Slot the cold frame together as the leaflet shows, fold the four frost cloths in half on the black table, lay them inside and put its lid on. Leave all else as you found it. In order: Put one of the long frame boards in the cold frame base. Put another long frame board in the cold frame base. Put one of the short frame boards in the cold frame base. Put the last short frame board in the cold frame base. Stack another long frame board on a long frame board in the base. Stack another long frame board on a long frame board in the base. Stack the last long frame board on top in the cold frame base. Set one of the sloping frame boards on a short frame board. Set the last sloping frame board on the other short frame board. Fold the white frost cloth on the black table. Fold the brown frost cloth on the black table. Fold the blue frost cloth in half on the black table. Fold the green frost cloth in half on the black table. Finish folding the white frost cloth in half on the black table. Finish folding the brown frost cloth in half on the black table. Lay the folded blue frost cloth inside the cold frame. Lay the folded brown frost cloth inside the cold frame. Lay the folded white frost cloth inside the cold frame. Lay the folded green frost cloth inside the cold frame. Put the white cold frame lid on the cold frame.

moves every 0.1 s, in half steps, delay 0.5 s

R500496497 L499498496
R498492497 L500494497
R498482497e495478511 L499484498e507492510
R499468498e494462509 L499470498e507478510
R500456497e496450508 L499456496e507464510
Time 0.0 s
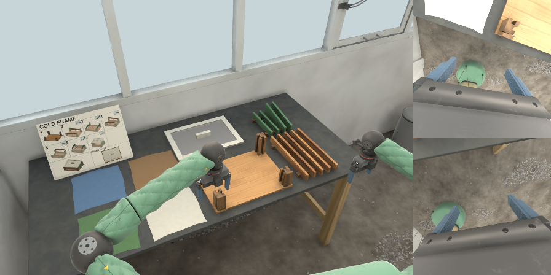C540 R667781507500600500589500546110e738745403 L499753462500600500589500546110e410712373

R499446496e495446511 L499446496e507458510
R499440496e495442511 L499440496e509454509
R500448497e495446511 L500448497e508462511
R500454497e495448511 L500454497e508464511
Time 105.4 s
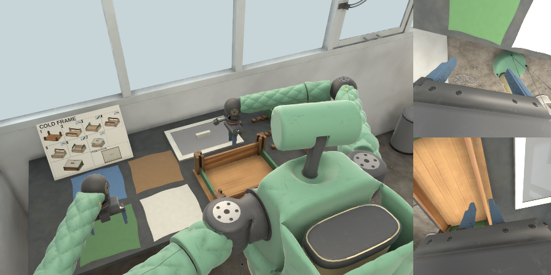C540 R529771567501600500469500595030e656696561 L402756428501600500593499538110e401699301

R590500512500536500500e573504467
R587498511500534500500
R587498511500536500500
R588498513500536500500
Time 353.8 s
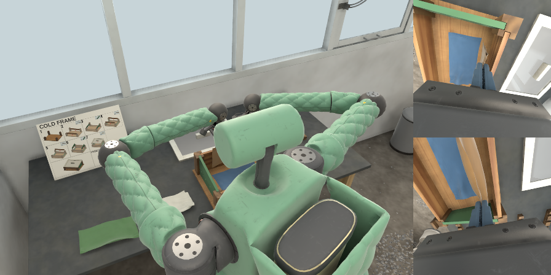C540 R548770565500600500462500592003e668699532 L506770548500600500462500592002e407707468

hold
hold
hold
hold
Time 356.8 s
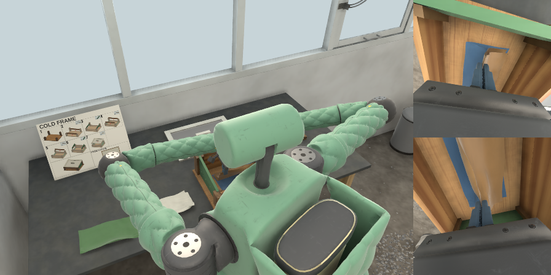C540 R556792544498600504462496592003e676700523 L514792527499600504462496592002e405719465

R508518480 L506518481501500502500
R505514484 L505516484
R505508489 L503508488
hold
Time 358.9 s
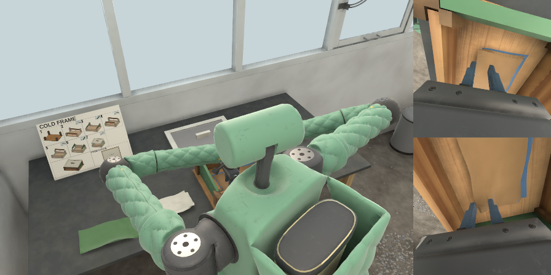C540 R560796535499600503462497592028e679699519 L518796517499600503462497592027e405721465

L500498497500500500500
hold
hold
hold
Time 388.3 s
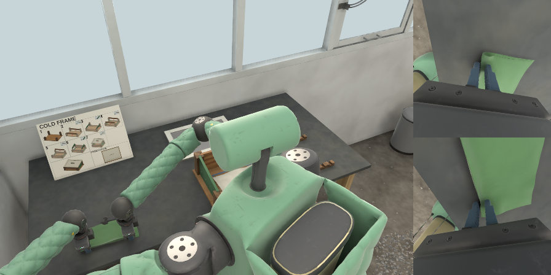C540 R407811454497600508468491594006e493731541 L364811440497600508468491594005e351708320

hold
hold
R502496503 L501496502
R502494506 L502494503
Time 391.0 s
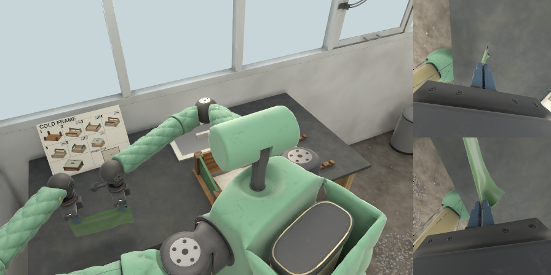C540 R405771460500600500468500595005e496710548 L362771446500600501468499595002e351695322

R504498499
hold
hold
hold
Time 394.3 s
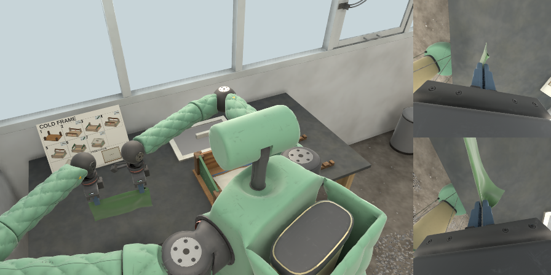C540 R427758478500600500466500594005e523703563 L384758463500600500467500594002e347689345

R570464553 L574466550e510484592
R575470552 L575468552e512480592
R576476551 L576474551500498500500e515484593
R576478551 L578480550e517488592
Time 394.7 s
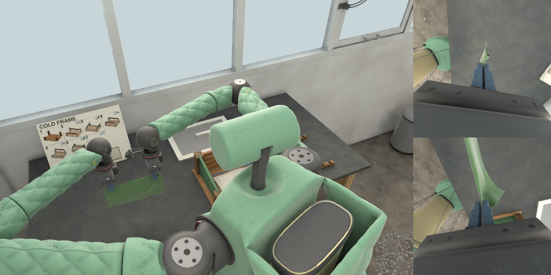C540 R441750489501600500465500594005e541697568 L398750474500600500466500594002e347683361

R578484550500498500500 L580486549
R581488550e609500500 L581490547
R581494550e608502496 L581494547500498500500
R581496547e607506491 L581494547
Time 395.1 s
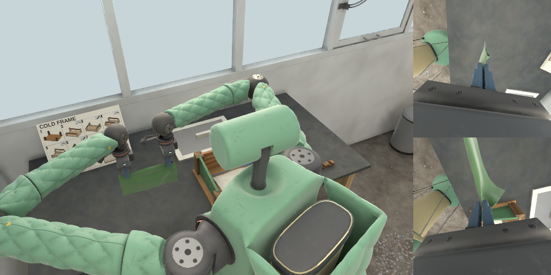C540 R456744500500600500465500594005e562695571 L413744485500600500465500594002e350679379

R577498545e605506488 L580494546
R580500546502498499500 L580500543
R577496545 L578498543
R577496545 L578498543502498499500e541502584
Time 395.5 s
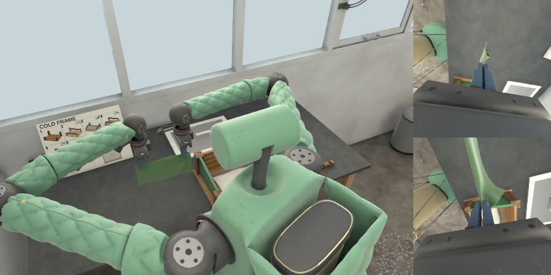C540 R472741511500600500464500593005e585694571 L430742495500600500464500593002e355676398

R580496546 L579498544e548498586
R580496546 L580496546
R579496544 L580496543
R577496545502498499500 L579496544
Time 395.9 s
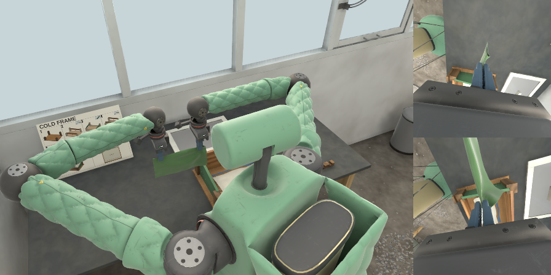C540 R489741521500600500463500593005e608695567 L447741505500600500463500593002e362675415

R579496544 L579498541500498500500
R577496538 L579498537
R579496534 L578496533
R581496530 L581496530e561502567
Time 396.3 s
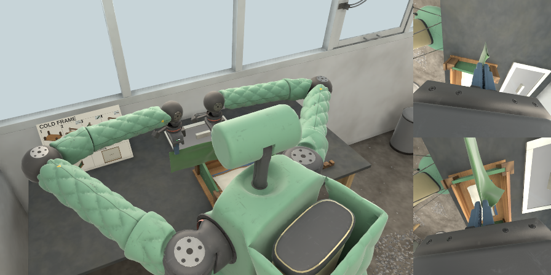C540 R505741531500600500463500593005e630696559 L464741515500600500463500593002e372674432

R580496526500500500500 L580496526e563498563
R579496524 L581496523
R581496523 L581496523
R578498523 L577500521
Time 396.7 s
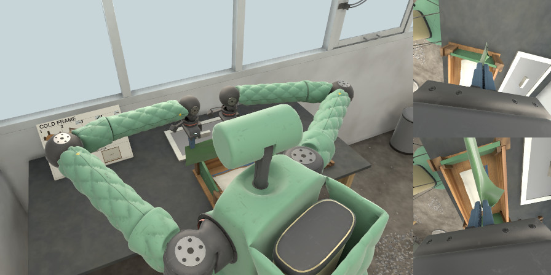C540 R522741540500600500462500593005e649697548 L481741524500600499462500592002e384674447

R570512521 L567514521
R555526517 L553528519
R532540514 L531542512
R511548509 L510548507
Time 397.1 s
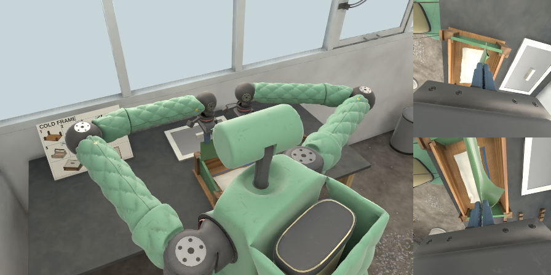C540 R539741546500600500462500592005e666697534 L498741529500600500462500592002e397672458

R499554506 L499554506
R496552505 L496554505
R498552504 L498552504
R500550503 L500550503
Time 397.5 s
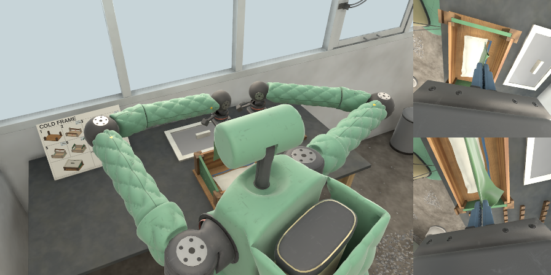C540 R553745551500600500462500592005e676696524 L511745534500600499462500592002e406676466

R500552503 L497552502
R496552505 L495552504
R496552505 L495554504
R497552502 L497552502
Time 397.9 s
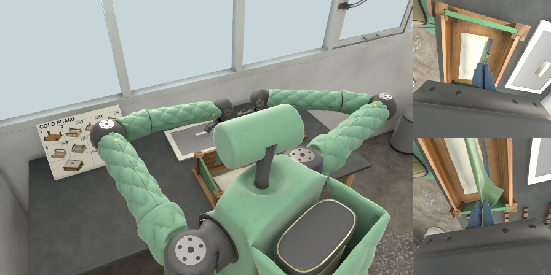C540 R553757553500600500462500593005e675697524 L511757536500600500462500592002e407682467

R501544494 L501544494
R505538484 L505540484
R511528475 L510528473
R514522465 L514520465
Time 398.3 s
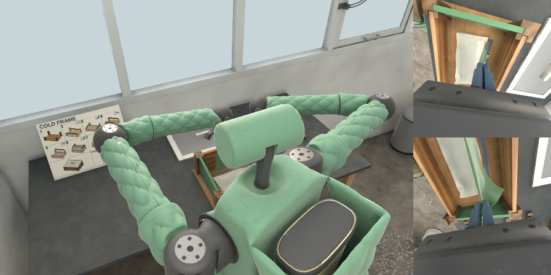C540 R552768554500600500462500592005e674697526 L511768537500600500462500592002e407689469

R514518465e509506491 L513518463e505514506
R513518466e507506493 L513520466e505514506
R514522468e505504494 L513522466
R511522467e504498495 L512522469
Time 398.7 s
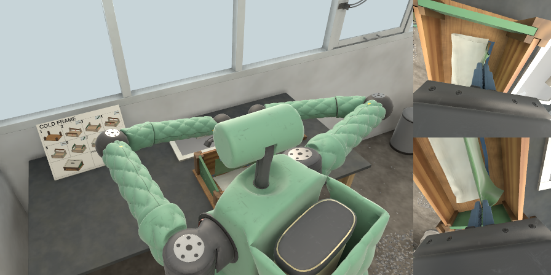C540 R553778553500600500462500592005e674698526 L511778536500600500462500592002e408694469

R512526469e502500496 L512526469503500500500
R512524469503500500500e502500496 L511526470
R512526469e505500496 L512526469
R512526472e503502498 L512526472
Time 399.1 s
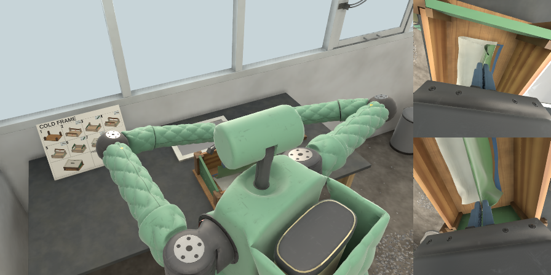C540 R556783546500600500462500593005e676698523 L514783529500600500462500592002e407695469

R510526476e503502500 L510526473501500502500
R510524476503500500500e501502502 L508526474
R510524476e501500502 L508524477503500500500
R508522477e500500503 L509524479
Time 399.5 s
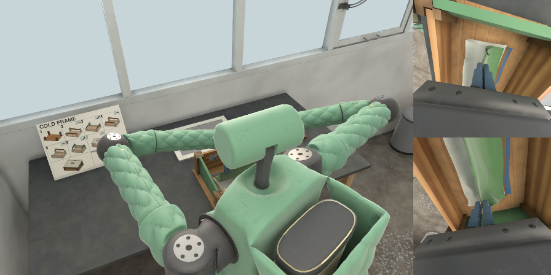C540 R558789540500600501462499593005e678697521 L516789523500600501462499592002e408698469

R506520481e498502504 L506520481
R504516485501500502500e497504502 L505516484501500502500e504514502
R503508490 L503508490e509506506
hold
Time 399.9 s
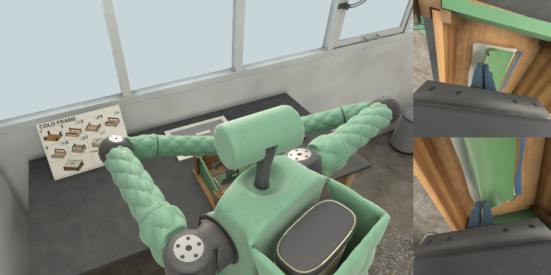C540 R560795535500600503462497593005e679697520 L518795518499600502462498592002e408702470

hold
hold
hold
hold
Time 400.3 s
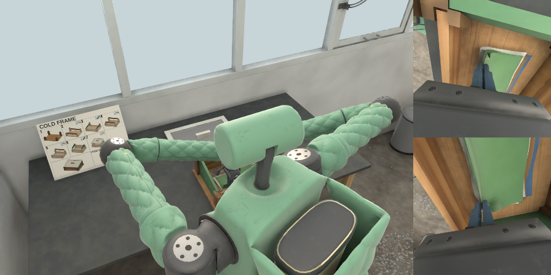C540 R561799532499600503462497592005e679698520 L520799515499600503462497592002e409703470

R498498497 L499496496
L496498495
R498498497 L496498495
hold
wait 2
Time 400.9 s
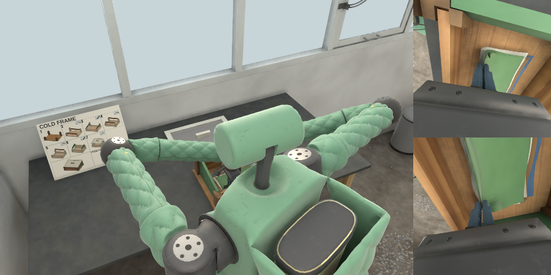C540 R562799532499600503462497592005e679698520 L520799515499600503462497592002e409703470

R500496497500500500510 L500496497500500500513
R500494497500500500517 L500496497500500500520
L500494497
R499492498 L499492498500500500515
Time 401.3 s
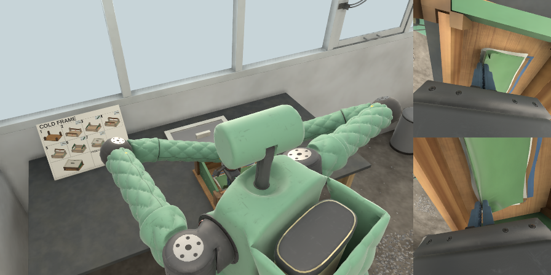C540 R561799532499600503462497592005e679698520 L519799515499600503462497592002e409703470

R498484497499500498500 L499484498
R499476496499500498503 L500476497499500498500
R499468498496498498500 L500466497496500498500
R498462501 L499462498496500498504
R496458505497500500500 L496460505
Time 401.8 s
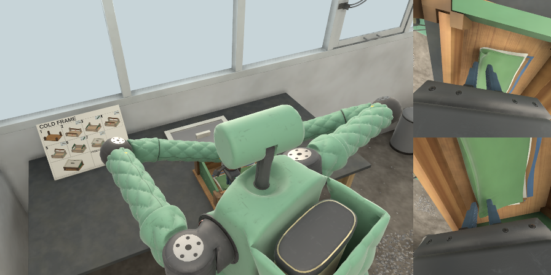C540 R561799532499600503462497592022e679698520 L519799515499600503462497592023e409703470

R496460508499500498503 L494462509499500498500
R496466508 L494466509
R496474508 L495474506
R498484504 L498484504
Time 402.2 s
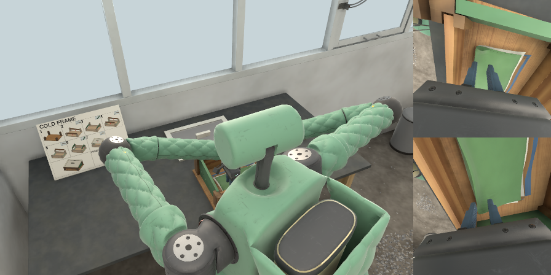C540 R561794532500600501461499592025e679697519 L519794515500600501462499592027e408700469

hold
hold
hold
R498494497e496500505 L499494496e506500505
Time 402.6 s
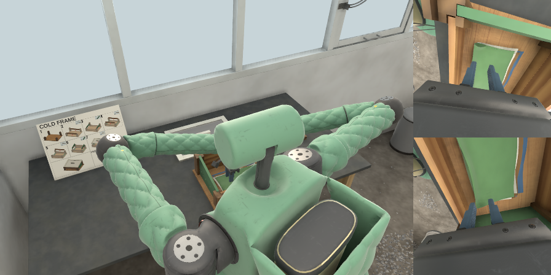C540 R560788534500600500461500592028e680697519 L518788517500600500462500592027e407698469

R498486497e496490505 L499484496e506492505
R500472497e498478504 L499472498e506480505
R500458497e498468501 L500460497e505472504
R500452497e500466503 L500454497e505470504
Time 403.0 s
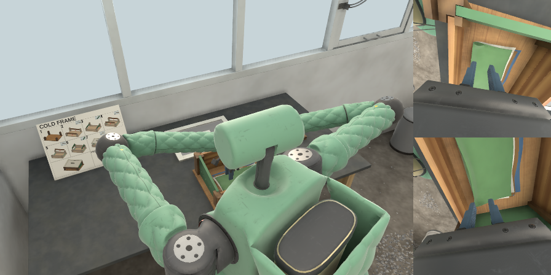C540 R560786535501600500461500592028e680697519 L518786518500600500462500592027e407697469

R499452496e498464501 L499452496e505468504
R499458498e498466504 L499458498e505470504
R499466498e496470505 L500466497e506476505
R500470497e498472504 L500470497e506478505
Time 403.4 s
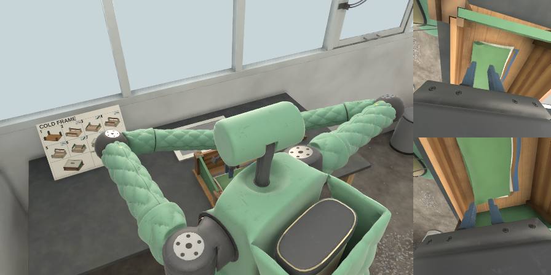C540 R560781535500600500461500592028e680693518 L518781518500600500462500592027e407692469

R500470497e498472504 L500470497e506478505
R500466497e498470504 L500466497e506474505
R500462497e496468505 L499462496e506472505
R499456496e496460505 L499456496e505466504
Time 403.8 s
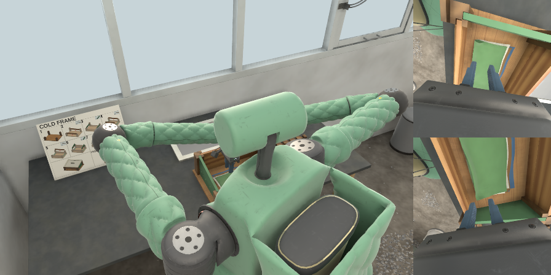C540 R560773535500600500461500592028e680685518 L518773518500600500462500592027e406684468

R499454496e496456505 L499454496e506464505
R498452497e496454505 L500452497e506462505
R499450498e498454504 L500450497e506460505
R500452497e496454505 L500452497e506462505
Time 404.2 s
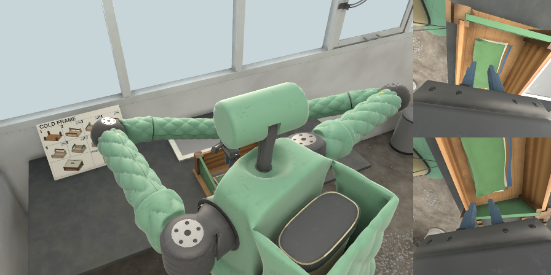C540 R560766535500600500461500592028e680679518 L518766518500600500462500592027e406677468

R500452497e496452505 L499452498e506460505
R500458497e495454506 L499460498e508464504
R500468497e495462506 L500470497e509474506
L499484496
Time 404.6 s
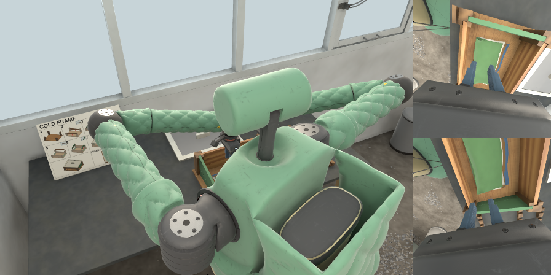C540 R560757535500600500461500592028e680670518 L518757518500600500462500592027e406668468

R499494496
hold
hold
hold
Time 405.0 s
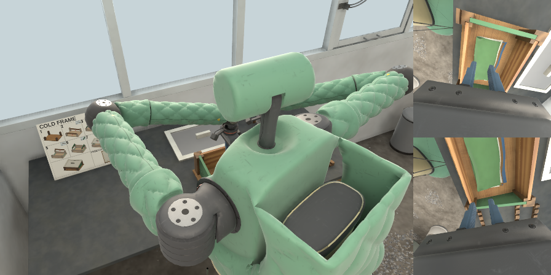C540 R560749535500600500461500592028e680660519 L518749518500600500462500592027e407660469

R492498506 L490494490500500500503
R481500518500500500503 L477492485500500500508
R467502533 L457492474
R456504549500500500505 L441490466500500500512
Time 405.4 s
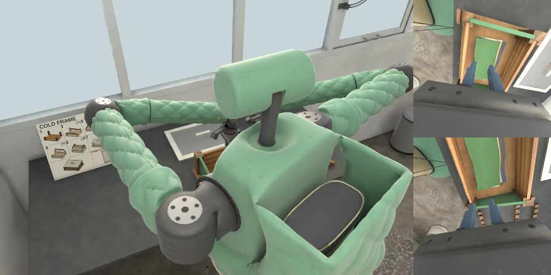C540 R560749535501600500461500592028e680660519 L518749518500600500462500592027e406659468

R447506563 L425486458
R440508571 L416484452500500500507
R436510576 L409484450
R435510577501500502504e428514564 L408484448500500500508e432482430
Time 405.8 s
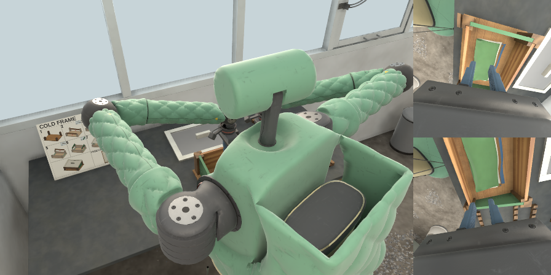C540 R557749539500600500461500592031e676661523 L514748515500600500462500592035e402658465

R436510576e426510561 L411484448
R436508578 L411482448498500501507
R436510578 L408484448
R435508577502502499505 L409484450500500500507
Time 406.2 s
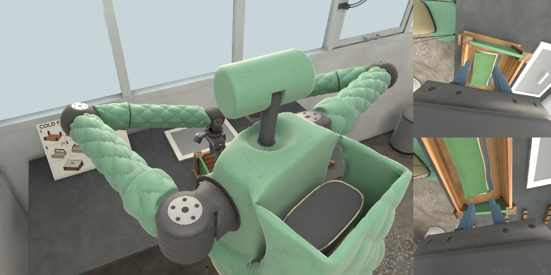C540 R545752554501600499461501592033e665665535 L496746507501600501462500592049e387655453

R435510577 L408484448
R435512577 L411484448498500501507e448484411
R438514575e418514544 L410484447e456482411
R438518572501500502504e413512543 L413486447500500500506e455488404
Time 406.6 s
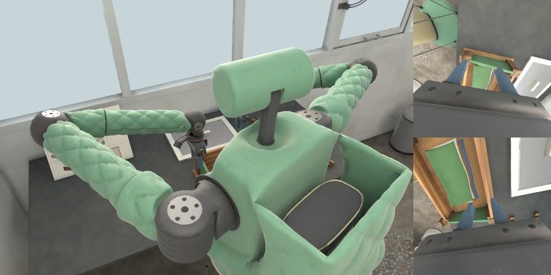C540 R532755571500600499461501592037e651667546 L478743497500600500462500592064e373651436

R439522569 L413486444500498500500e455494397
R441528565 L413486442500498500505e462496397
R442534564 L412488440e471494398
R446538559 L415488441498498501506
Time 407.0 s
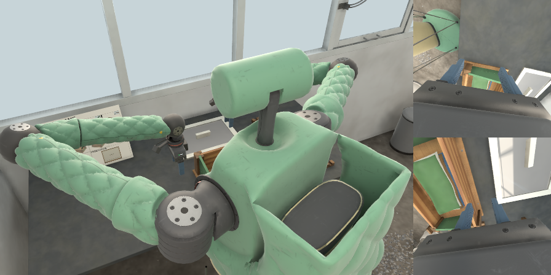C540 R518758587501600499462501593042e636670555 L458740487500600500462500592078e361647416

R445540557 L415486441
R447542553503500500503 L417488439500498500505
R449544552 L415490438501496502500e487500393
R452546550503500500504 L417490437500496503505e491498395
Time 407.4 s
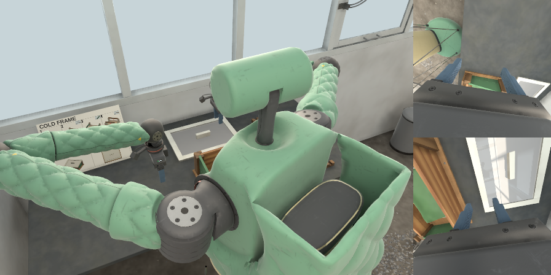C540 R506765602500600499462501593046e621673562 L440738476501600500461500592089e352645393

R460548541 L418488438498498501500e497502401
R471556531 L418490438497498500504e501508398
R482554520 L428488448500498500500e504506413
R491550511 L441492456e505508432
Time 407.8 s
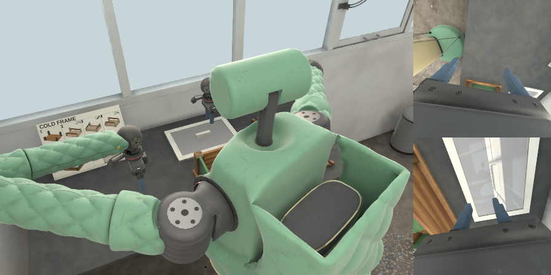C540 R494774614500600499462501592049e606679566 L422736464500600500459500591100e348645368

R497540507 L458494469
R500528503 L472496478
R500512500 L489496488
hold
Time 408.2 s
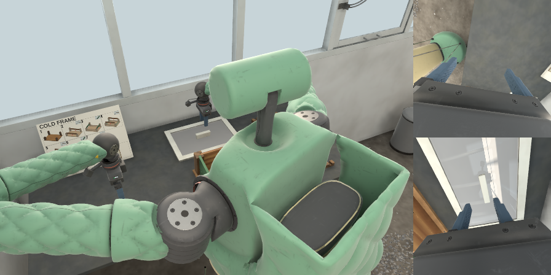C540 R488785622500600500462500593050e595685568 L405734452500600500458500591109e347645345

hold
L502498499
L500498497500498500500
L500498497
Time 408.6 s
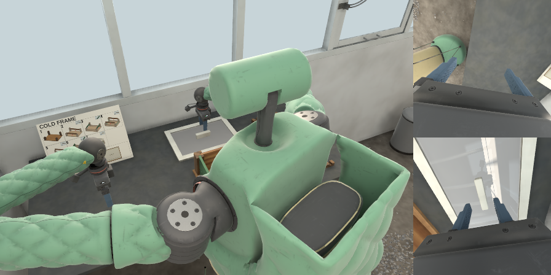C540 R487792623500600500462500593050e592688568 L399734448500600500458500591109e348646336

hold
R502494499
hold
hold
hold
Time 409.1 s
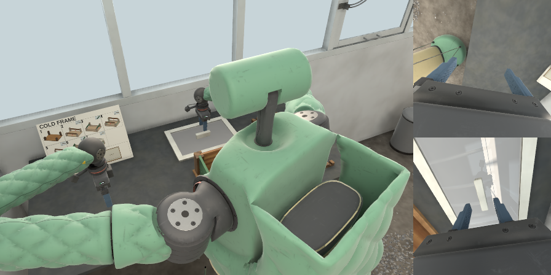C540 R487792623500600500462500593050e592688568 L399733448500600500457500590109e348646336

R500506497500500500497
R500518497500500500494
R500528497
R499532496500500500496e467520499
R499536496e463524500
R499534498500502500497e466524497
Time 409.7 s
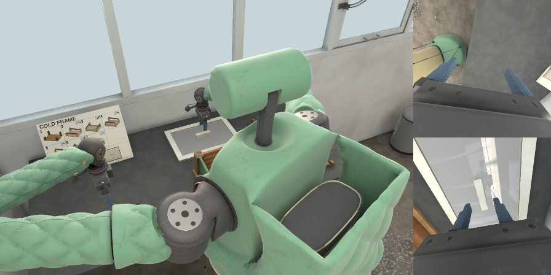C540 R487792623500600500462500593050e592688568 L399733448500600500457500590109e348646336

R500532497
R500526497500500500497
R500520497
R500514497
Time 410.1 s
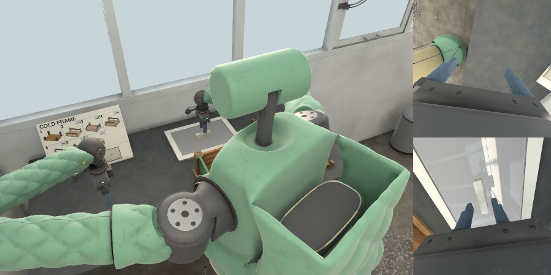C540 R487799623500600500462500592041e589691567 L399733448500600500457500590109e348646336

hold
hold
R502496499501500502464
hold
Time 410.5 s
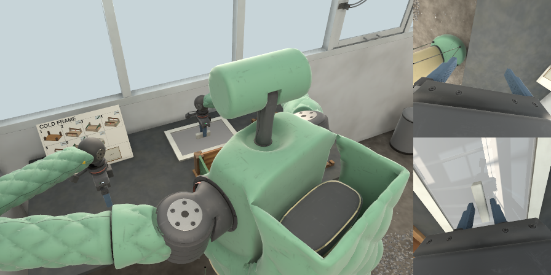C540 R487806623500600500463500593035e587694567 L399733448500600500457500590109e348646336

hold
hold
hold
hold
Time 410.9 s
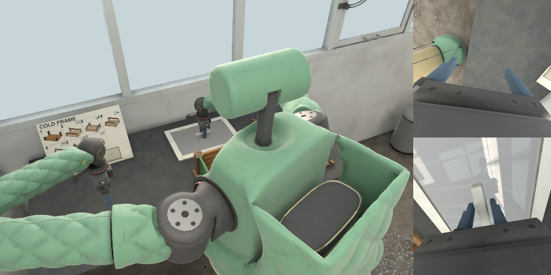C540 R487808623500600500462500593025e586695567 L399733448500600500457500590109e348646336

R500486497
R500476497
R500460497
R501448494
R503434490
R505426486e505472506
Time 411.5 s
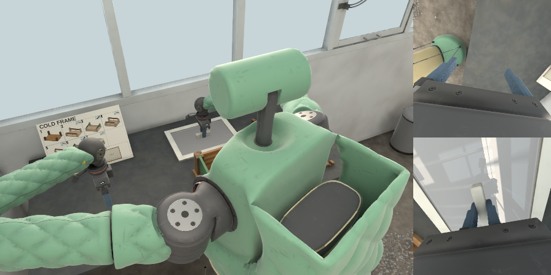C540 R487807622500600500462500593020e587695567 L399734448500600500457500590109e348646336

R507426485e505470506
R505426486
R506428488
R505428486
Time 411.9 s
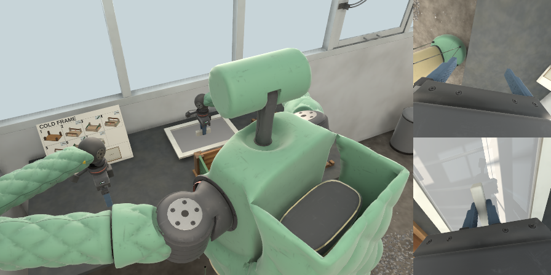C540 R487799622500600500462500593020e591691567 L399733448500600500457500590109e348646336

R508430487
R506432488
R505444489e494484505
R503458490e491486504
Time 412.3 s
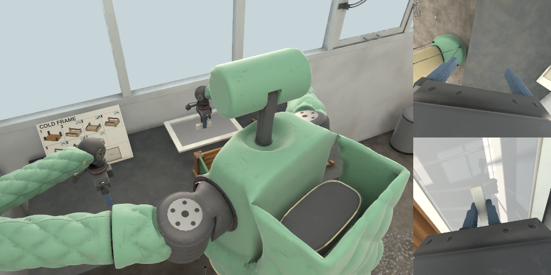C540 R488785619500600500462500593020e596684568 L399733448500600500457500590109e348646336

R500474493
hold
hold
hold
